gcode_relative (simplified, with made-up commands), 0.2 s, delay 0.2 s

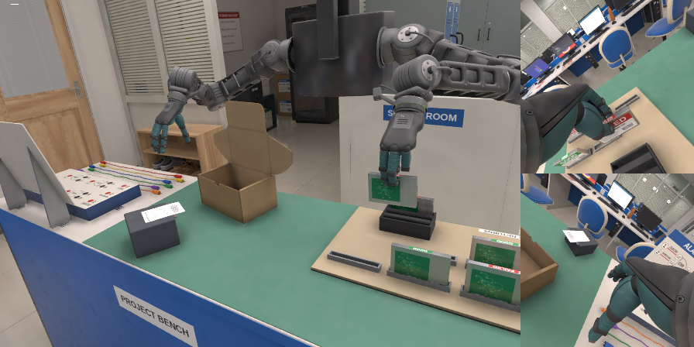R 532 -365 171, 0 0 -100, 100 0 0, 96, tips 15 -12 123, 21 106 124, 4 106 125, -13 107 122. L 561 336 161, -1 0 -100, -100 0 1, 5, tips 15 -37 124, 23 -58 126, 7 -58 125, -11 -43 56. Base. Camera 1264 507 465, -75 -55 -36, -56 82 -10

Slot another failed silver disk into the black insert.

T2 G91 G1 X-12.2 Y4.0 Z-0.5 A0.0 B0.0 C0.0 S0.0
T2 M100 (thumb) 0.1 -1.8 -0.1
T2 M100 (middle) -0.1 1.9 -0.6
